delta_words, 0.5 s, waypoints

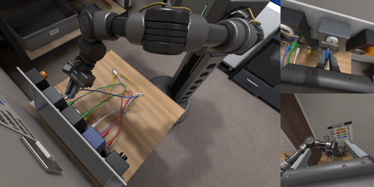R 23 155 673, -36 7 -93, -93 8 37, 110. L -198 559 296, -43 77 -48, -74 0 67, 13. Base. Camera 699, 12 86 49, 99 -14 0

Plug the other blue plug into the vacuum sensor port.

R right 0 L left 9 near 10 tipaway 0 close 13 B500500500
